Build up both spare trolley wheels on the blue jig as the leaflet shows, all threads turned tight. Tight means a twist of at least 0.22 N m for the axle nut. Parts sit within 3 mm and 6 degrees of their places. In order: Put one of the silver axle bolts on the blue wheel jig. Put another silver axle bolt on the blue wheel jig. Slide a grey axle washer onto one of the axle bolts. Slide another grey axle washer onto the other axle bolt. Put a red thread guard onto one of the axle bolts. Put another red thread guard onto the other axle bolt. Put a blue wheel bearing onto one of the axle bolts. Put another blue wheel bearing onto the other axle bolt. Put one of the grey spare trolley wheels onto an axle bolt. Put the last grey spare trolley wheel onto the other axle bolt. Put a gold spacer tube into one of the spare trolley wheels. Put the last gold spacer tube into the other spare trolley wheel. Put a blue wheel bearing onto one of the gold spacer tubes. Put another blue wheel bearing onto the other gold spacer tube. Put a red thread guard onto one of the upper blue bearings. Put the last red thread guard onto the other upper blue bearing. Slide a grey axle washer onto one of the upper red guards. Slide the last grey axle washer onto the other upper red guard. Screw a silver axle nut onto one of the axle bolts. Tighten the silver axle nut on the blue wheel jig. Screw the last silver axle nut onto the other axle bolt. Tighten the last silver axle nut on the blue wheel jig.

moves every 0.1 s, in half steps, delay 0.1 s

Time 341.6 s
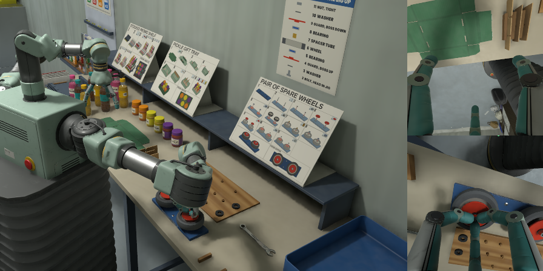C527 R493716520500600500473500596008t500489632i510506632m490506632e493640451 L391668650500600500584500446142t500582647i571459647m429459647e321614650

hold
R498500500500504500500
hold
hold
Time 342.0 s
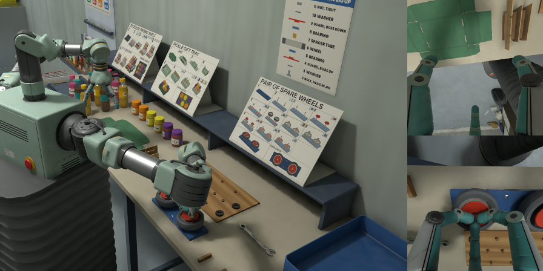C527 R493716520500600500490500599008t500488632i510506632m490506632e493640451 L391668650500600500584500446142t500582647i571459647m429459647e321614650

hold
R498498500500500500500
Ri490492491
hold
hold
R498498500500500500500
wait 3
R496498499500492500500t500506496i493494494m509496493
R496498497500480500500t500502499i498498498m503499498
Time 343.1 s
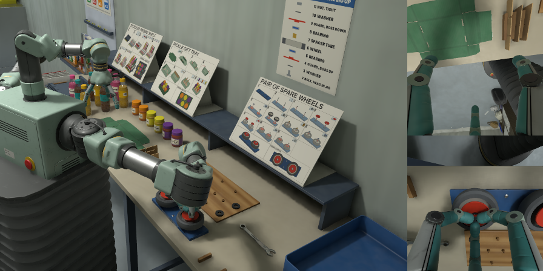C527 R493716520500600500491500600008t500488632i510506632m490506632e493640452 L391668650500600500584500446142t500582647i571459647m429459647e321614650

R496500497502440500500t500499500i501500500m499500500
R498500498502400500500t500497500i502501500m498501500
R498498500500372500500t500496500i503502500m497502500
R498498500500364498500i503502500
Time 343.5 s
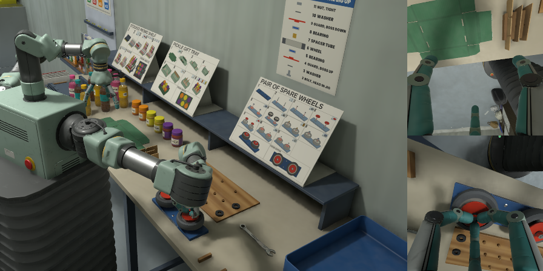C527 R493716520499600500451499587011t500487632i511507632m488506632e493639451 L391668650500600500584500446142t500582647i571459647m429459647e321614650

R498498500500362498500
R496498499500362500500m499501500
R496496499500362500500
R496496499500362500500t500499501i501500501e500502502
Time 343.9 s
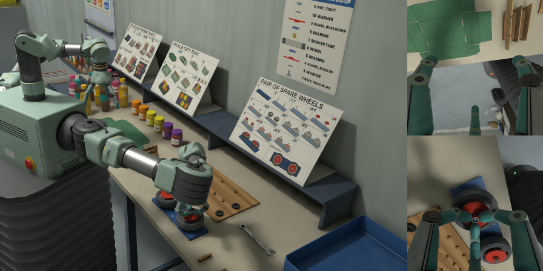C527 R493716520500600500402500519015t500484632i514508632m486508632e493638452 L391668650500600500584500446142t500582647i571459647m429459647e321614650

R498496500500362498500
R498496500500362498500
R498496498500362500500
R498498498500362500500
